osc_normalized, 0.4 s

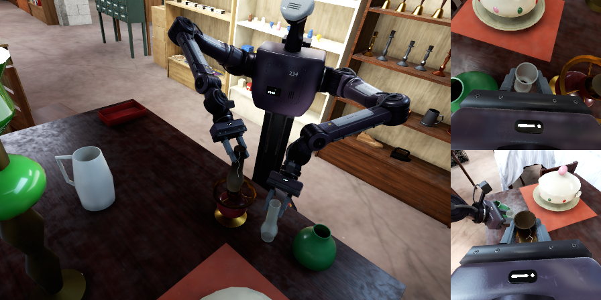R 607 -47 1069, 57 64 -51, 75 -66 2, 38. L 647 100 920, 69 -15 -71, -20 -98 0, 41. Base. Camera 1300 98 1596, -78 -22 -58, -33 94 9

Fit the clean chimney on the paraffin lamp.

[-0.185, -0.270, 0.143, -0.244, -0.047, 0.186, 0.40, -0.001, 0.000, 0.000, 0.000, 0.000, 0.000, 0.39, 0.000, 0.000, 0.000]
